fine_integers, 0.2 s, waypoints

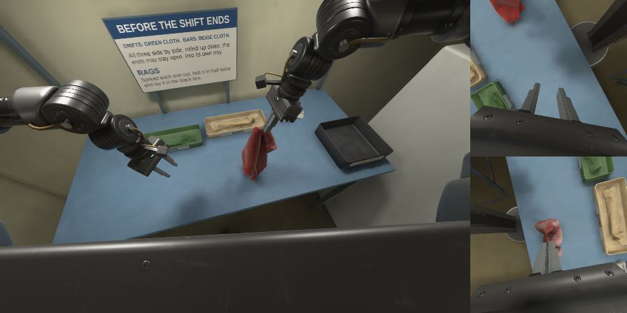R 467 -126 294, -8 30 -95, 98 19 -2, 2. L 389 211 188, 3 -28 -96, -85 50 -17, 34. Base. Head -3 57. Camera 120 -4 671, 54 -3 -84, -5 -100 0
46661,-12553,29382,-18294,-22151,-2686,210,38904,21065,18758,14585,-26185,3995,3400,0,0,0,-507,10013

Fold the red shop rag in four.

46811,-13761,28416,-18319,-22210,-2764,0,39105,20627,18301,14076,-26677,3708,3303,3,0,-1,-516,10013
